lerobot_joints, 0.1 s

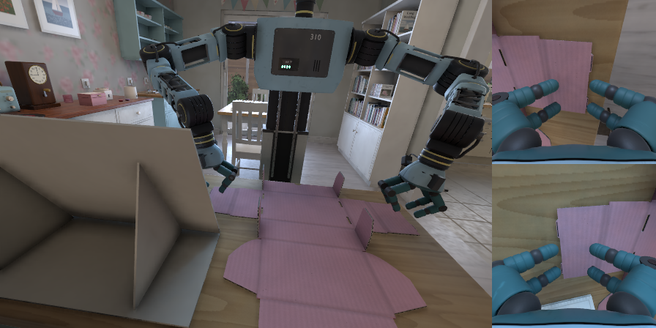R joints 58 60 -84 101 79 -63 -47, 439 -233 21, 1 21 -98, 5 98 21, 36, tips 19 -26 110, 19 26 111, -19 26 111, -19 -27 111. L joints 60 56 -84 93 83 -65 -58, 465 242 22, -1 -21 -98, 5 98 -21, 36, tips 19 26 111, 19 -26 111, -19 -26 111, -19 26 110. Torso joints 757. Base. Camera 958 -128 323, -92 -4 -38, -7 100 5
{"right_j1.pos": 57.7, "right_j2.pos": 59.5, "right_j3.pos": -83.7, "right_j4.pos": 100.8, "right_j5.pos": 78.7, "right_j6.pos": -63.5, "right_j7.pos": -47.0, "right_grip.pos": 33, "right_thumb_x.pos": 18.6, "right_thumb_y.pos": -26.1, "right_thumb_z.pos": 110.5, "right_index_x.pos": 18.6, "right_index_y.pos": 26.4, "right_index_z.pos": 110.9, "right_middle_x.pos": -18.6, "right_middle_y.pos": 26.4, "right_middle_z.pos": 110.9, "right_ring_x.pos": -18.6, "right_ring_y.pos": -26.5, "right_ring_z.pos": 110.8, "left_j1.pos": 60.0, "left_j2.pos": 55.9, "left_j3.pos": -83.8, "left_j4.pos": 92.8, "left_j5.pos": 82.7, "left_j6.pos": -65.3, "left_j7.pos": -58.1, "left_grip.pos": 33, "left_thumb_x.pos": 18.6, "left_thumb_y.pos": 26.4, "left_thumb_z.pos": 110.8, "left_index_x.pos": 18.6, "left_index_y.pos": -26.2, "left_index_z.pos": 111.0, "left_middle_x.pos": -18.6, "left_middle_y.pos": -26.2, "left_middle_z.pos": 111.0, "left_ring_x.pos": -18.6, "left_ring_y.pos": 26.2, "left_ring_z.pos": 110.5, "t1.pos": 756.8, "forward.pos": 0.0, "left.pos": 0.0, "turn_left.pos": 0.0}

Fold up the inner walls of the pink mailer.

{"right_j1.pos": 57.0, "right_j2.pos": 58.7, "right_j3.pos": -84.1, "right_j4.pos": 99.4, "right_j5.pos": 78.3, "right_j6.pos": -62.6, "right_j7.pos": -47.5, "right_grip.pos": 33, "right_thumb_x.pos": 18.6, "right_thumb_y.pos": -26.8, "right_thumb_z.pos": 110.0, "right_index_x.pos": 18.6, "right_index_y.pos": 26.1, "right_index_z.pos": 111.1, "right_middle_x.pos": -18.6, "right_middle_y.pos": 26.1, "right_middle_z.pos": 111.1, "right_ring_x.pos": -18.6, "right_ring_y.pos": -26.5, "right_ring_z.pos": 110.7, "left_j1.pos": 59.2, "left_j2.pos": 55.3, "left_j3.pos": -84.1, "left_j4.pos": 91.6, "left_j5.pos": 82.4, "left_j6.pos": -64.3, "left_j7.pos": -58.6, "left_grip.pos": 33, "left_thumb_x.pos": 18.6, "left_thumb_y.pos": 26.6, "left_thumb_z.pos": 110.8, "left_index_x.pos": 18.6, "left_index_y.pos": -25.7, "left_index_z.pos": 110.7, "left_middle_x.pos": -18.6, "left_middle_y.pos": -25.7, "left_middle_z.pos": 110.7, "left_ring_x.pos": -18.6, "left_ring_y.pos": 26.1, "left_ring_z.pos": 110.4, "t1.pos": 756.8, "forward.pos": 0.0, "left.pos": -0.1, "turn_left.pos": 0.0}
